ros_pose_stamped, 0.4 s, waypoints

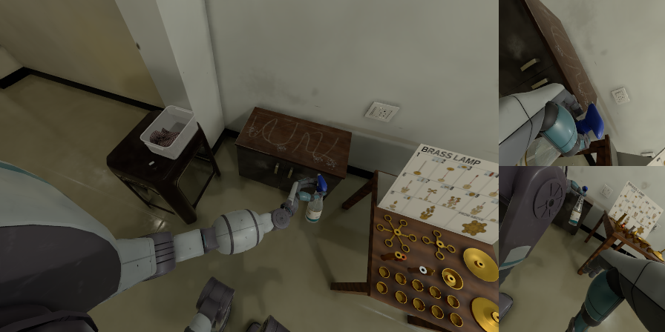R 107 -303 341, 1 0 -100, 100 0 1, 119, tips 21 -14 152, 30 130 154, 6 130 155. L 706 -59 441, 60 -80 -1, -76 -58 29, 30, tips 21 -34 153, 29 -93 154, 5 -77 155. Base. Head 30 58. Camera 238 34 1213, 46 26 -85, 50 -87 0
right_pose: {position: {x: 0.1073, y: -0.3026, z: 0.3413}, orientation: {x: 0.707, y: 0.708, z: 0.002, w: 0.002}}
right_gripper: {position: 0.1190}
right_thumb: {thumb_x: 0.0213, thumb_y: -0.0136, thumb_z: 0.1519}
right_index: {index_x: 0.0299, index_y: 0.1296, index_z: 0.1536}
right_middle: {middle_x: 0.0058, middle_y: 0.1303, middle_z: 0.1545}
left_pose: {position: {x: 0.7059, y: -0.0589, z: 0.4406}, orientation: {x: 0.675, y: -0.221, z: 0.576, w: 0.404}}
left_gripper: {position: 0.0301}
left_thumb: {thumb_x: 0.0211, thumb_y: -0.0345, thumb_z: 0.1525}
left_index: {index_x: 0.0286, index_y: -0.0932, index_z: 0.1541}
left_middle: {middle_x: 0.0052, middle_y: -0.0768, middle_z: 0.1555}
base: {forward: 0.0000, left: 0.0000, turn_left: 0.000}
head: {pan: 0.524, tilt: 1.014}

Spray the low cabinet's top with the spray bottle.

right_pose: {position: {x: 0.1071, y: -0.3025, z: 0.3415}, orientation: {x: 0.707, y: 0.708, z: 0.002, w: 0.002}}
right_thumb: {thumb_x: 0.0212, thumb_y: -0.0135, thumb_z: 0.1519}
right_index: {index_x: 0.0300, index_y: 0.1295, index_z: 0.1536}
right_middle: {middle_x: 0.0057, middle_y: 0.1302, middle_z: 0.1545}
left_pose: {position: {x: 0.7009, y: -0.0094, z: 0.4417}, orientation: {x: 0.684, y: -0.190, z: 0.592, w: 0.381}}
left_gripper: {position: 0.0193}
left_thumb: {thumb_x: 0.0259, thumb_y: -0.0475, thumb_z: 0.1498}
left_index: {index_x: 0.0296, index_y: -0.0890, index_z: 0.1533}
left_middle: {middle_x: 0.0062, middle_y: -0.0643, middle_z: 0.1505}
base: {forward: 0.0002, left: 0.0000, turn_left: 0.000}
head: {pan: 0.522, tilt: 1.014}
